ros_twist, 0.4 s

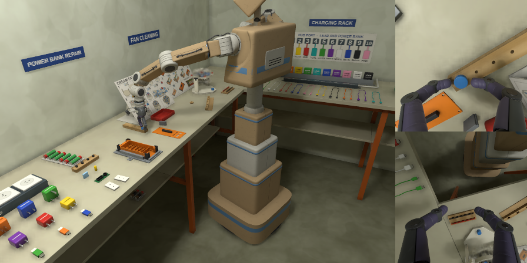R 310 -278 1048, 0 0 -100, 1 100 0, 52, tips 0 -35 146, 0 34 147. L 356 624 869, 0 0 -100, 97 -26 0, 34, tips 0 25 130, 0 -25 131. Base. Camera -953 1375 1587, 66 -60 -46, -69 -72 -4

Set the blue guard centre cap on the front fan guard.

right_twist: {linear: {x: 0.000, y: 0.000, z: 0.000}, angular: {x: 0.00, y: 0.00, z: 0.00}}
right_gripper: {position: 0.052}
right_thumb: {thumb_x: 0.000, thumb_y: 0.000, thumb_z: 0.000}
right_index: {index_x: 0.000, index_y: 0.000, index_z: 0.000}
left_twist: {linear: {x: -0.002, y: 0.000, z: -0.003}, angular: {x: 0.00, y: 0.00, z: 0.00}}
left_gripper: {position: 0.034}
left_thumb: {thumb_x: 0.000, thumb_y: 0.000, thumb_z: 0.000}
left_index: {index_x: 0.000, index_y: 0.000, index_z: 0.000}
cmd_vel: {linear: {x: 0.000, y: 0.000}, angular: {z: 0.000}}
